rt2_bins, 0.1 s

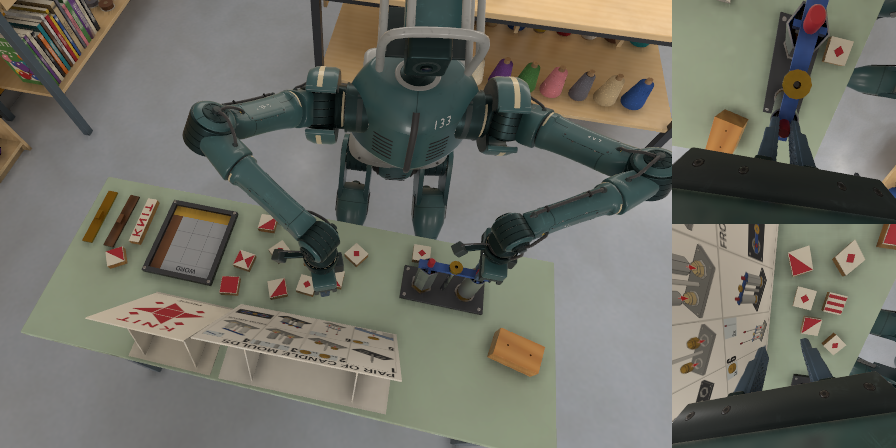R 443 -177 974, 0 0 -100, -97 -26 0, 46. L 380 190 949, 0 0 -100, -99 13 0, 15. Base. Camera 774 -107 1890, -46 -5 -88, -9 100 -1

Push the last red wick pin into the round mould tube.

0 128 128 128 128 128 128 149 128 128 128 128 128 128 173 128 128 128
